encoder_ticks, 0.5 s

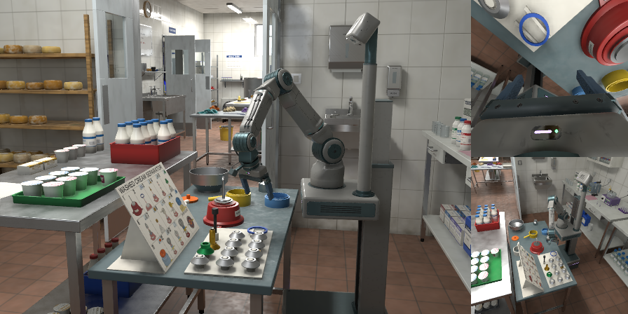R joints -24 36 34 104 -19 69 14, 341 314 152, -22 -30 -93, 79 -61 1, 110. Torso joints 466. Base. Camera 229 2030 609, 11 -98 -18, -99 -12 0
1777,2454,2430,3229,1831,2837,2211,110,466,0,0,2048

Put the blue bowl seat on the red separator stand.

1684,2587,2408,3135,1772,2846,2212,110,466,0,0,2048
